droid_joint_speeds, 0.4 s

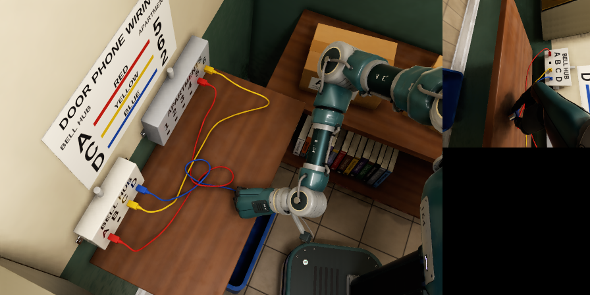R joints 36 44 -97 112 -20 -78 55, 409 -147 16, 32 -55 -77, 86 51 0, 0, tips 1 36 122, 16 55 125, 7 45 63, -10 43 56, -22 42 51. Torso joints 902. Base. Camera 413 198 1112, 6 -40 -91, -99 -13 -1

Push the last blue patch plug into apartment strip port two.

[0.00, -0.01, 0.00, -0.02, 0.00, 0.01, 0.00, 1.00, 0.001, -0.009, 0.003, -0.001, 0.006, 0.002, 0.000, 0.000, 0.000, 0.000, 0.000, 0.000, 0.000, 0.000, 0.000, 0.000, 0.000, 0.000, 0.000]
